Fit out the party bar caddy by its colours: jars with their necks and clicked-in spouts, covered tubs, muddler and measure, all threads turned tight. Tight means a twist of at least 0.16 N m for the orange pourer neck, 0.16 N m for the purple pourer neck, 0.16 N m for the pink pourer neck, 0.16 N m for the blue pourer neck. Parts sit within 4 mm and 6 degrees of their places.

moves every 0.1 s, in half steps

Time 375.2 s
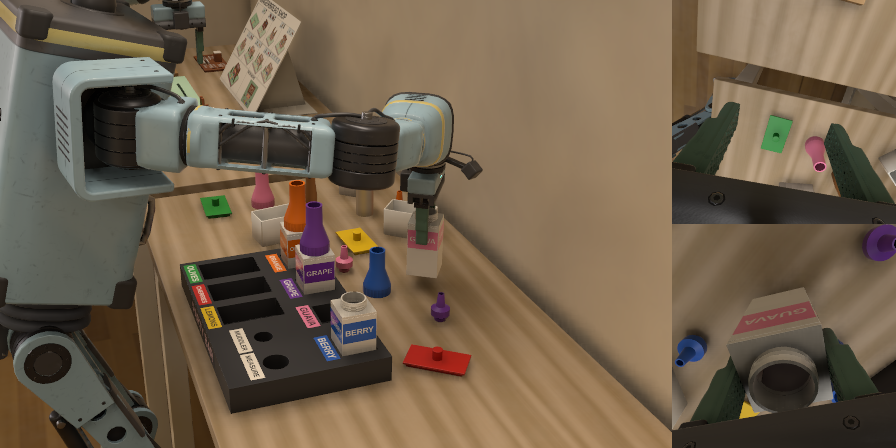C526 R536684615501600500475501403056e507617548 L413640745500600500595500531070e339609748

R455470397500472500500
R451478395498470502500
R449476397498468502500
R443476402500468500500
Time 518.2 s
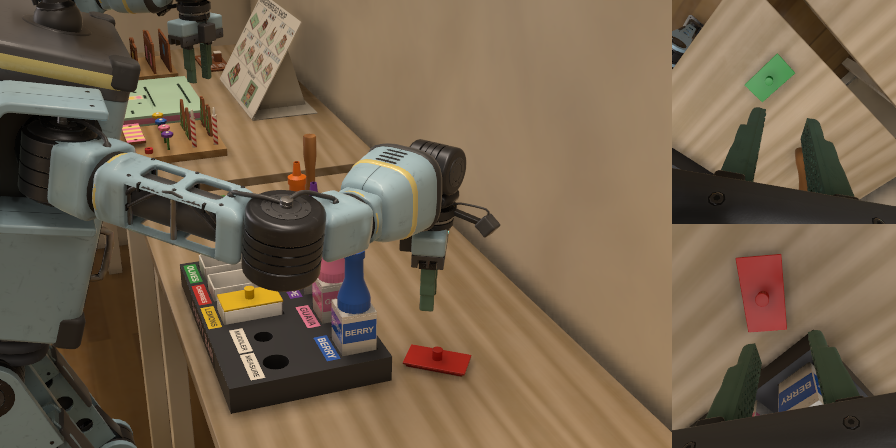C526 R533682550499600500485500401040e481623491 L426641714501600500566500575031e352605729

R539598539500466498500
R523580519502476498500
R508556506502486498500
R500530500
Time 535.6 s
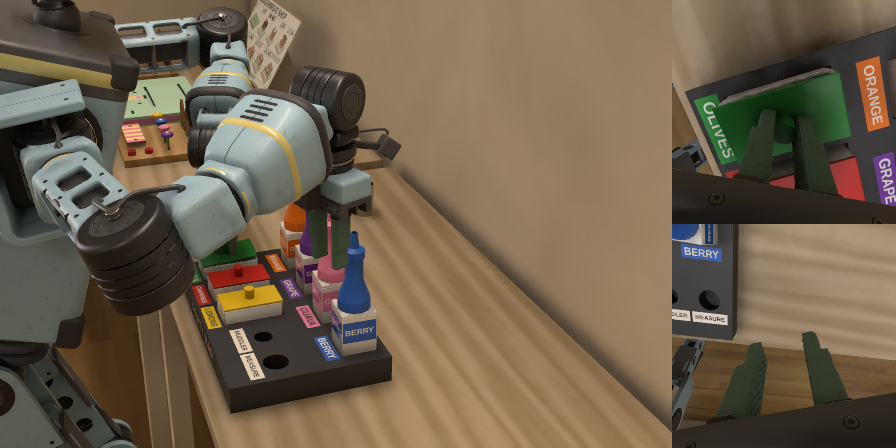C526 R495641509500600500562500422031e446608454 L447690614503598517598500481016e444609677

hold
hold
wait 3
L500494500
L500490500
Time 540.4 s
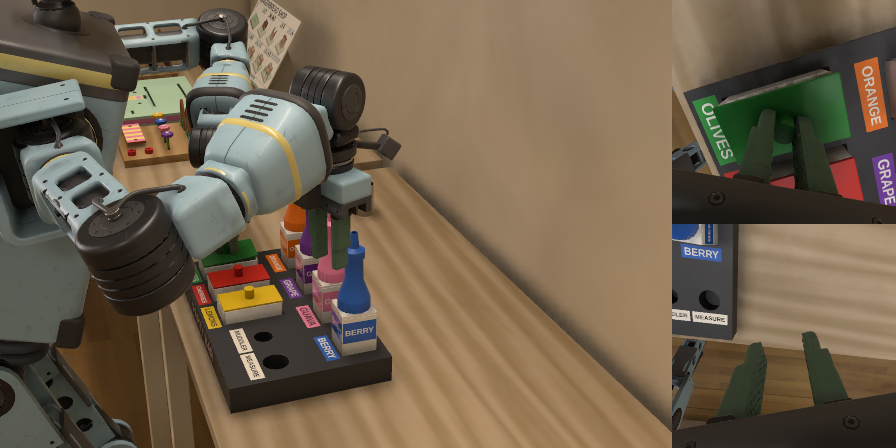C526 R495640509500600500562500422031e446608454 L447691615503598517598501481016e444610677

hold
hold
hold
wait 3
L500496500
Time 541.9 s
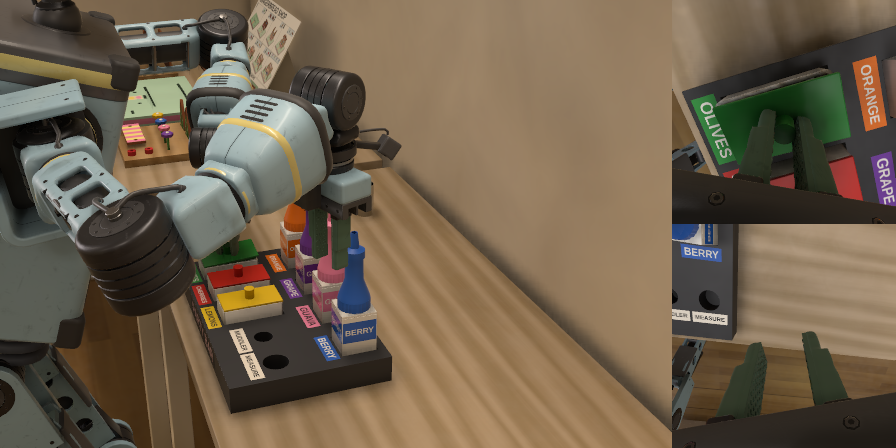C526 R495640509500600500562500422031e446608454 L447691614503598518598500480016e444610677

L500500500
hold
hold
hold
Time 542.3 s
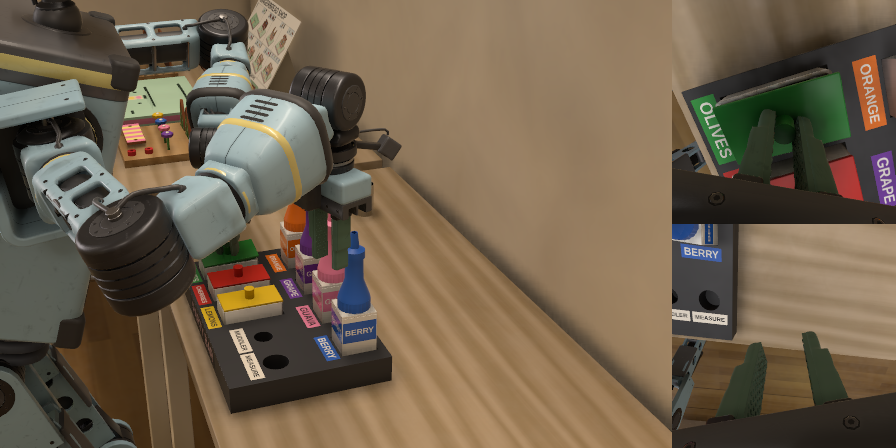C526 R495641509500600500562500422031e446608454 L447691614503598518598500480016e444610677

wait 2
L500498500
L500494500
L500490500
L500492504500498500500
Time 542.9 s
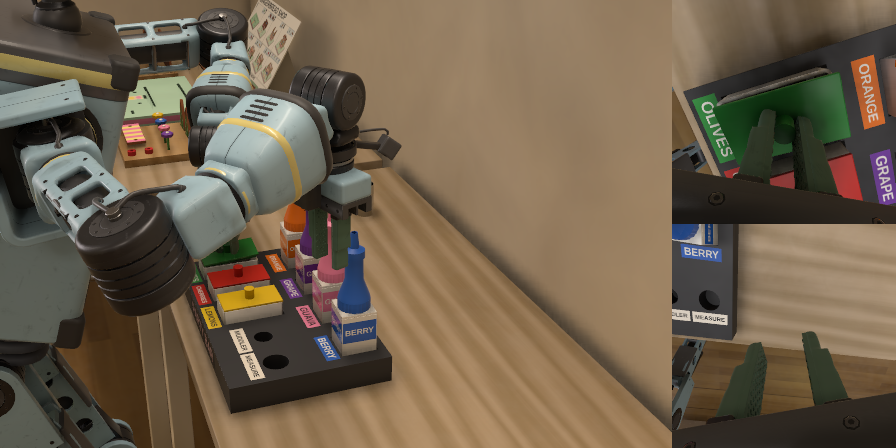C526 R495641509500600500562500422031e446608454 L447689614503598518598500480016e444609677

L500498508
L500504506500498500500
L500508502
L500508500
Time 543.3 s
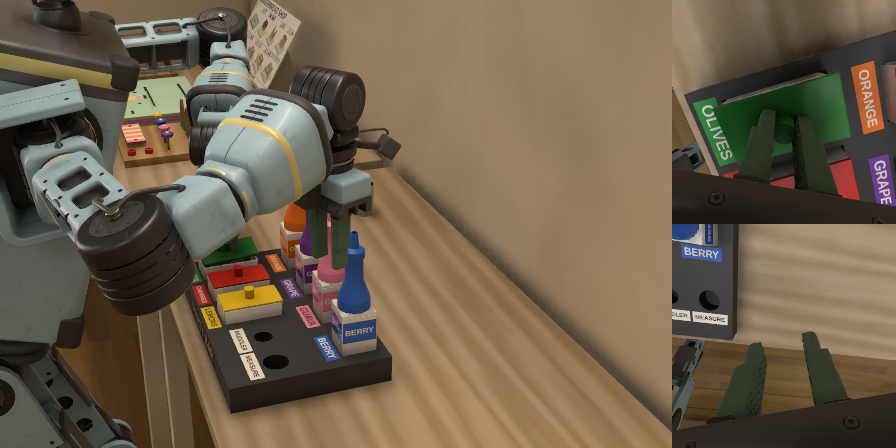C526 R495641509500600500562500422031e446608454 L447690615503598518598500481016e444610678

L500510500
L500510500
L500500500
hold
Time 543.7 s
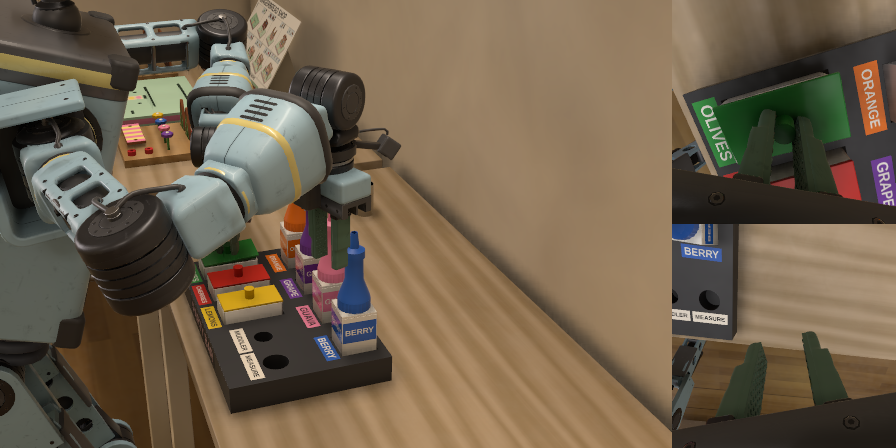C526 R495641509500600500562500422031e446608454 L447691615502598517598501481016e444610678

hold
hold
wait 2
L500498500
L500494500
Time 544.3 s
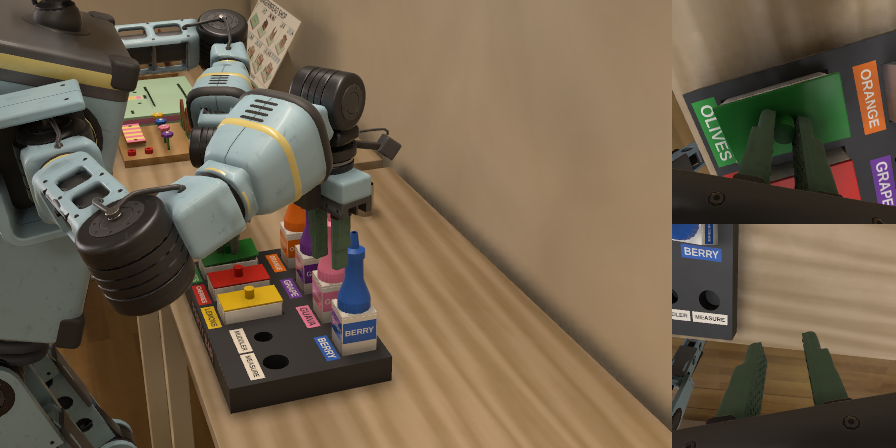C526 R495641509500600500562500422031e446608454 L447690615503598518598500481016e444610678

L500490500
L500490500
L498494496
L496500492
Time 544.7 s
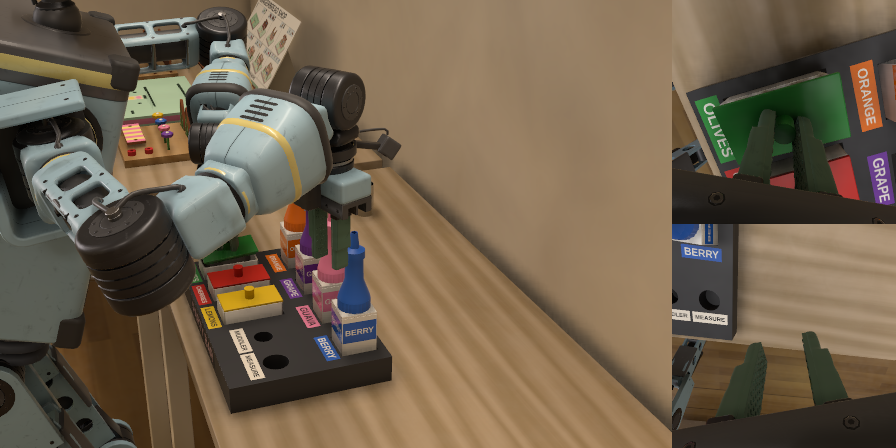C526 R495640509500600500562500422031e446608454 L447689615503598518598500481016e444609678

L496504492
L500508498
L500510500
L500510500
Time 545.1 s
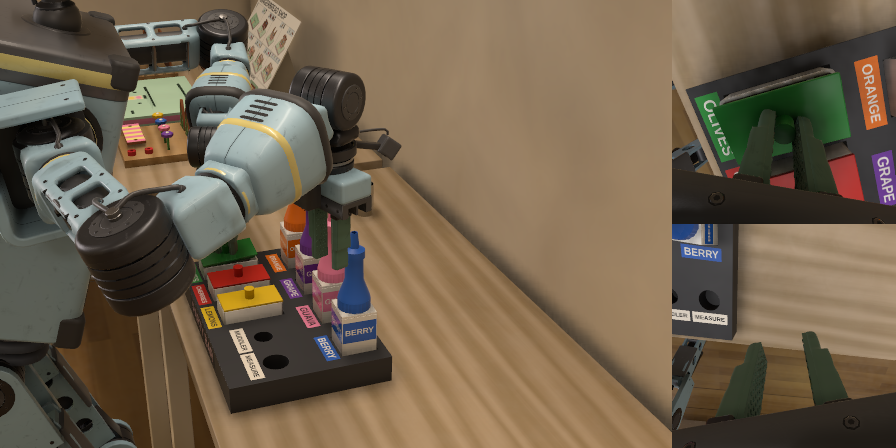C526 R495641509500600500562500422031e446608454 L447690614503598518598500481016e444610677

L500510500
L500500500
hold
hold
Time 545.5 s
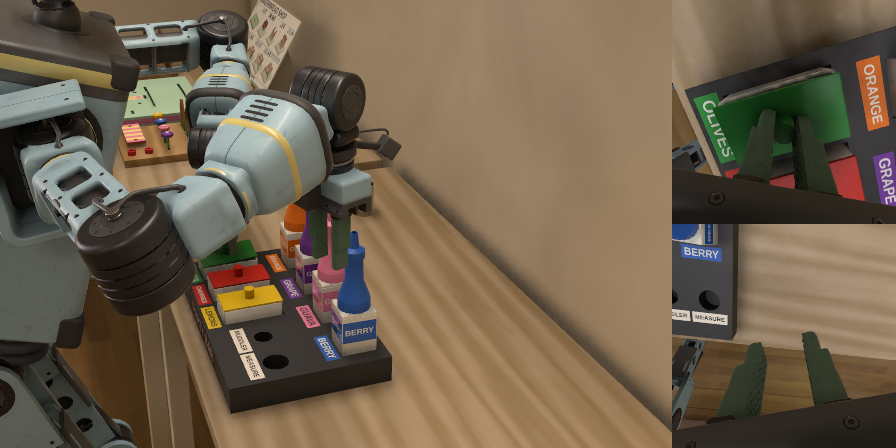C526 R495641509500600500562500422031e446608454 L447691614503598518598500481016e444611677

hold
hold
hold
L500496500494500500500
L502492502486502502500
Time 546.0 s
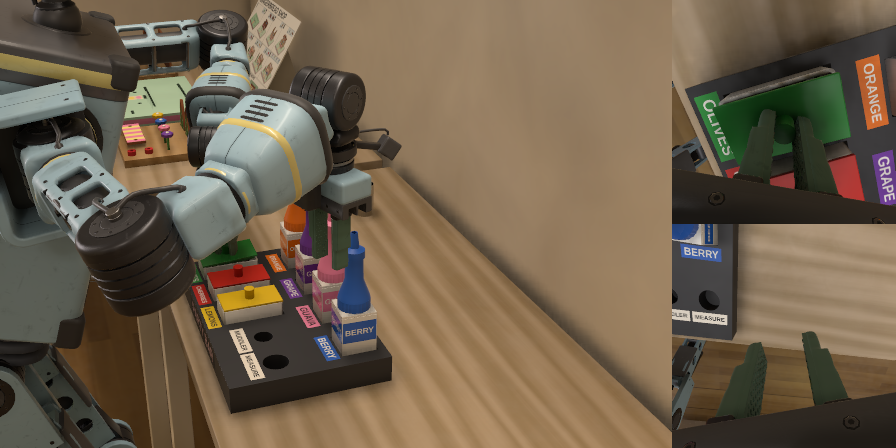C526 R495641509500600500562500422031e446608454 L447690614503599515598500481016e444611678

L504492504480502505500
L502496504480502505500
hold
L502498500496500502500
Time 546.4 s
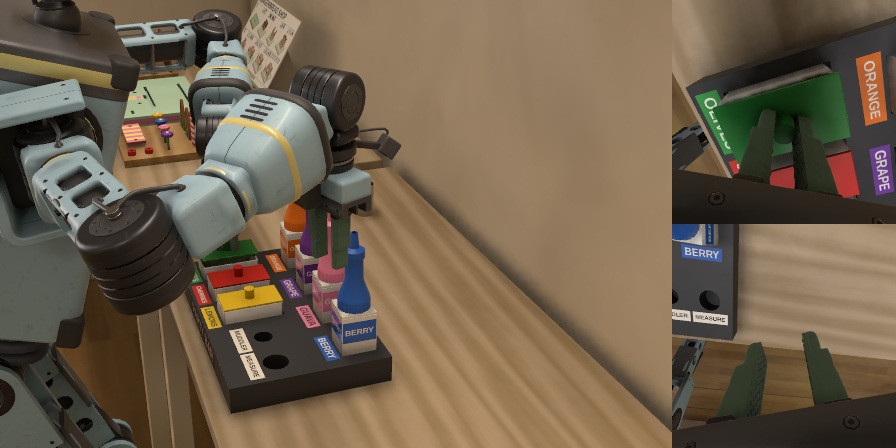C526 R495640509500600500562500422031e446608454 L447689615501600504598500480016e440612686

hold
L500500500500500500500
hold
hold
L498502500
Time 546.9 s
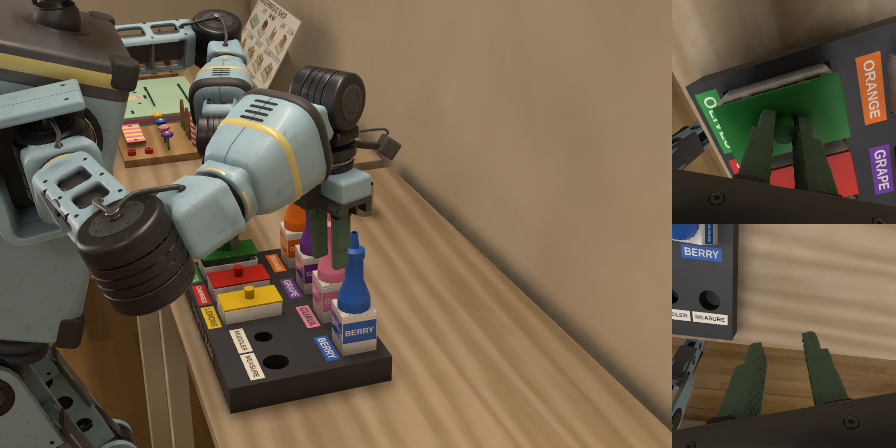C526 R495641509500600500562500422031e446608454 L447689615500600503598500480016e440612686

L498504500
L500506500
L500508500
L500510500
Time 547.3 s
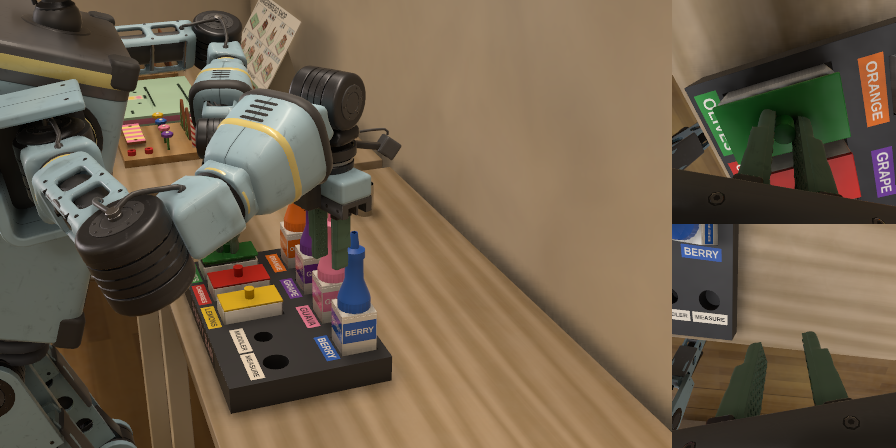C526 R495641509500600500562500422031e446608454 L447690615500600504598501480016e440613686

L500510500
L500508500
L500508500
hold
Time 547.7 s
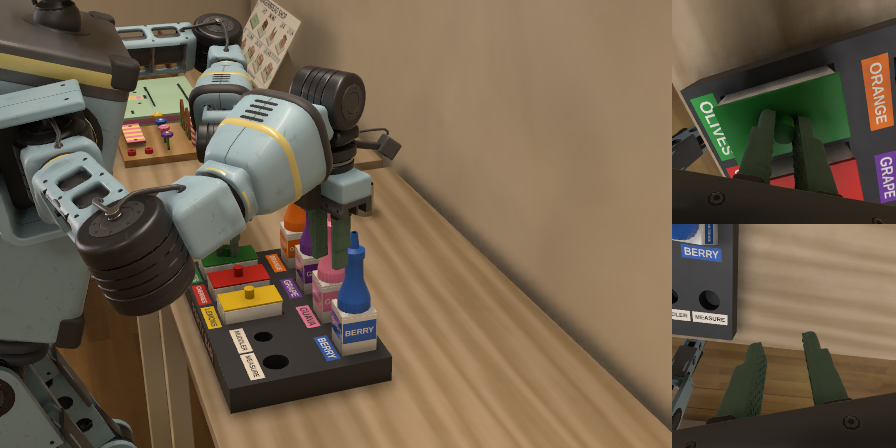C526 R495641509500600500562500422031e446608454 L447692615500600504598500480016e440614686

L500500500
hold
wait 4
L500500500500500500515
hold
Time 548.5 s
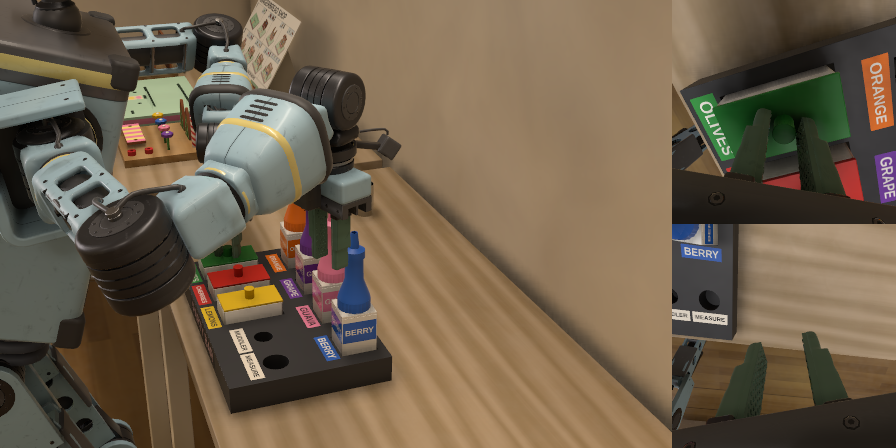C526 R495641509500600500562500422031e446608454 L447692615500600504598500480029e440614686

hold
hold
hold
L500488500
L500470500
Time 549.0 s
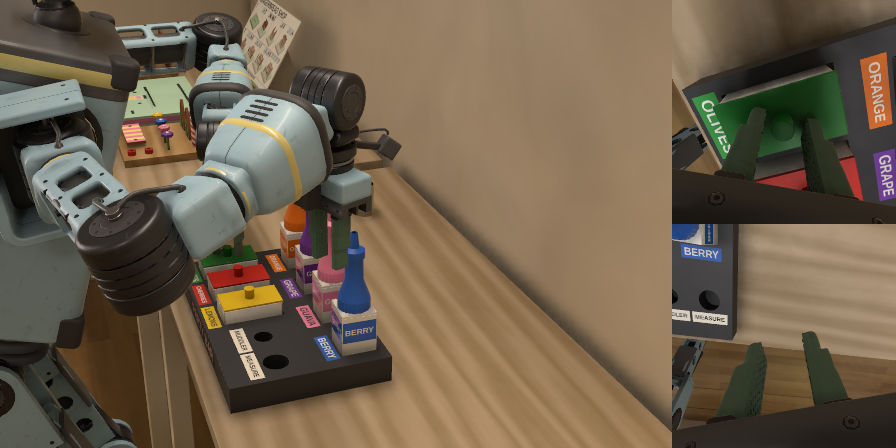C526 R495641509500600500562500422031e446608454 L447690615500600504598501480031e440613686

L500458500
L500458500
L500470500
hold
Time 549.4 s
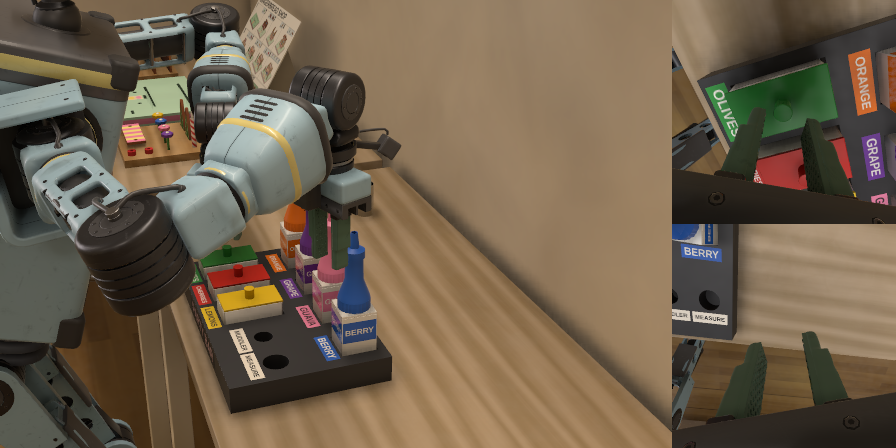C526 R495641509500600500562500422031e446608454 L447683615500600504598500480031e440609687

hold
hold
B500498494
B499495480
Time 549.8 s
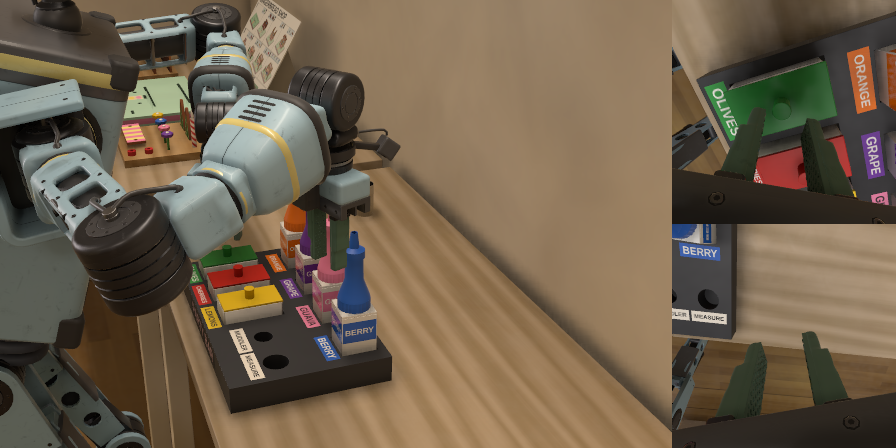C526 R494640508500600500561500421031e446608453 L447683614500600503598500478031e440609686

B497490463
B495486449
B495483439
B495482434
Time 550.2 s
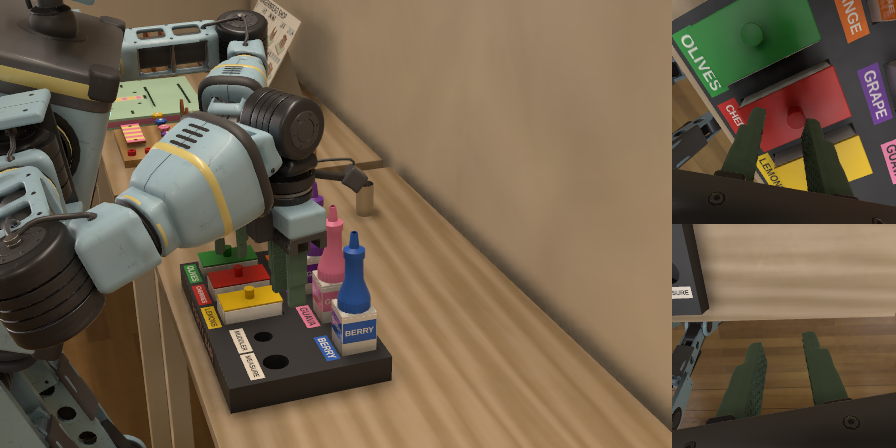C526 R480641483500600500548500412031e426608439 L451683595501600504593500463031e454609671

L500500500 B495483435
B495484442
B496487453
B497491468
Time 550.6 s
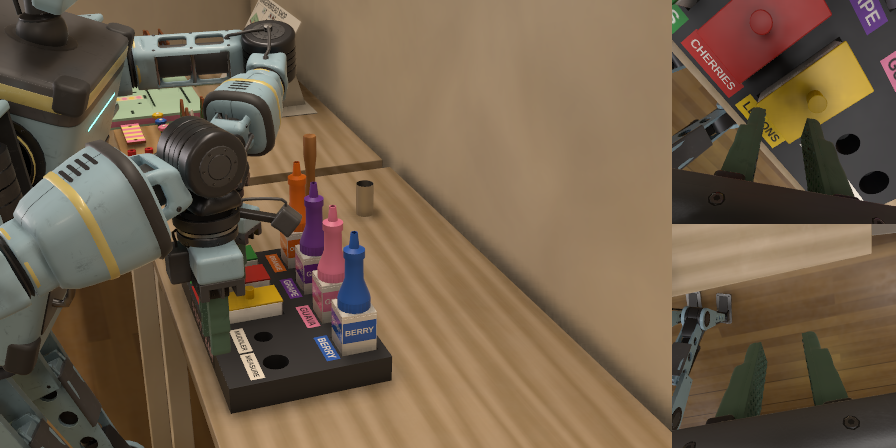C526 R464641462501600500534500406031e400608425 L452683577501600504586501449031e468609648

B499496485
hold
hold
hold
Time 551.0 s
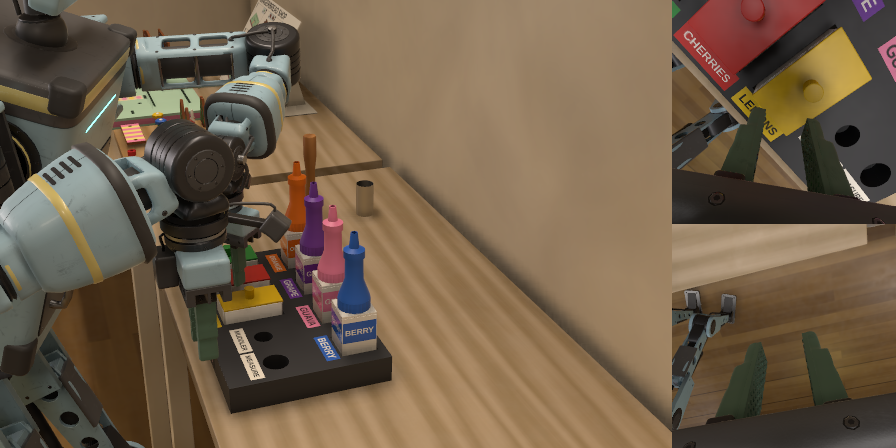C526 R461641460500600500532500405031e396608424 L452683575501600503585501447031e470609645

hold
hold
hold
hold
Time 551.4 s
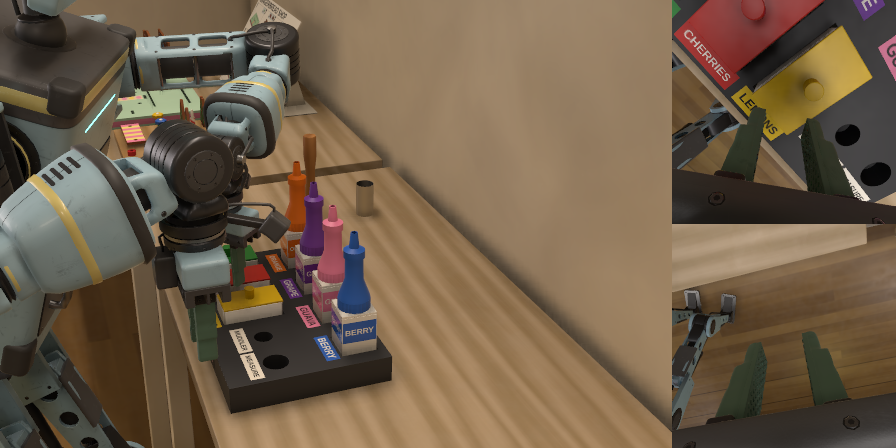C526 R461641459500600500531500405031e396608424 L452683575502600503585500447031e470609645

L500480502
L502458508500500500521
L509438534
L516428564
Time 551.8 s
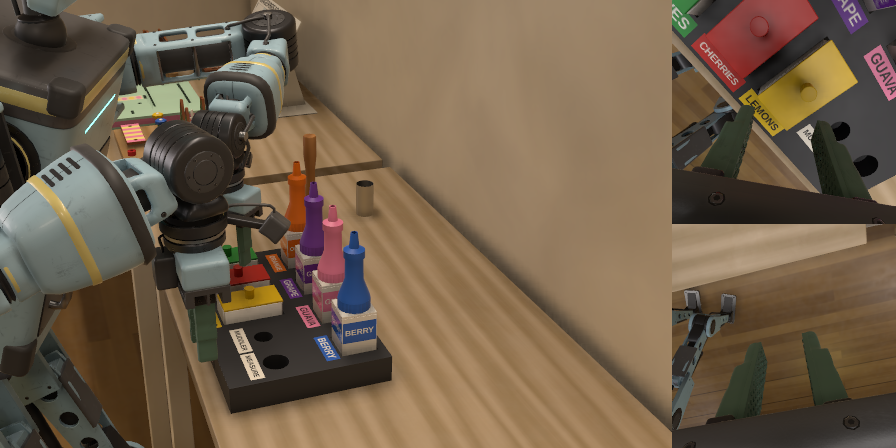C526 R461641459500600500531500405031e396608424 L453673580502600503585500447052e469604649

L522428587500502502500
L525438599
L525444605e441472616
L527448607500502500500e429476616
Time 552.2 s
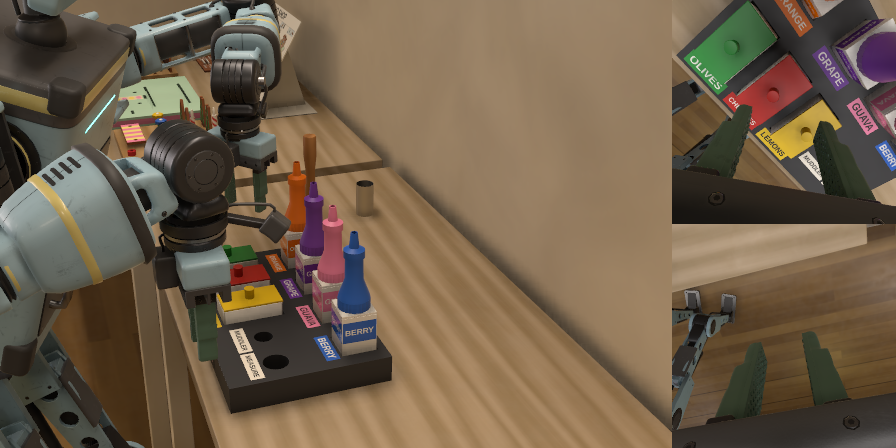C526 R461641459500600500531500405031e396608424 L459659601501600503584500446052e459597673

L529454611498502500500
L527462613500502502500
L527470615
L531476615500502500500
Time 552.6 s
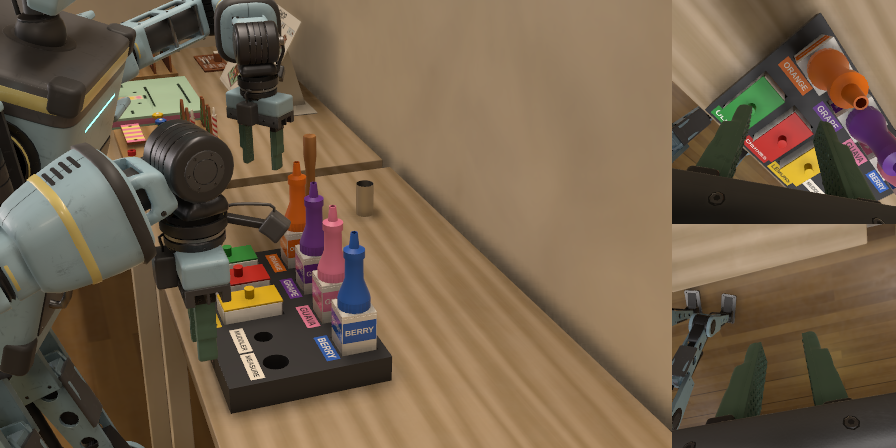C526 R461641459500600500531500405031e396608424 L465651626501600502583500445052e441597695

L531484617
L529492619e417518554
L529500621500502502500e425518542
L529506619e433522534
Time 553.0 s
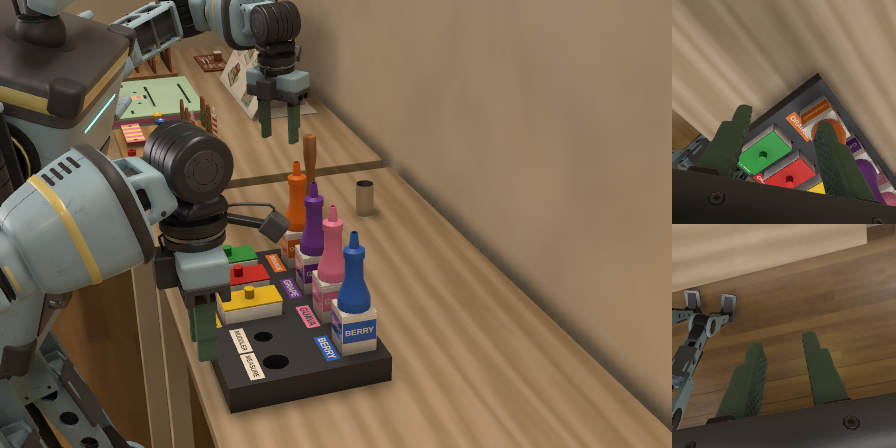C526 R460641459500600500531500405031e396608424 L472650652500600500583500444052e422602708

L529510619
L529512617502502500500
L529512617
L529514617500502500500
